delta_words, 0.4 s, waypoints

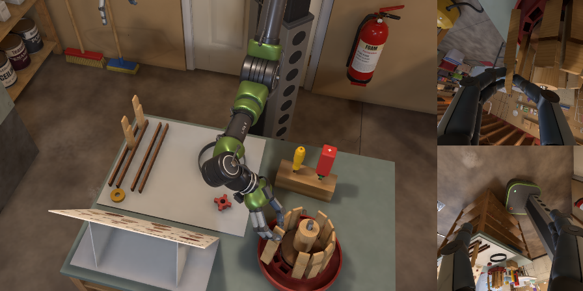R -395 1002 1429, 29 95 -11, 67 -12 73, 126, tips 0 -75 146, 12 74 147, -12 74 147. L 153 1009 480, 44 65 -62, 68 22 70, 6, tips 0 11 145, 12 -12 146, -12 -12 147. Base. Camera 1233, 0 80 60, 100 0 0

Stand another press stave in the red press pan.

R right 0i500500500 L right 30 down 20 near 33 tipaway 7 cw 3 tipright 7 close 6t500490496i500508497m500510496 B500501500
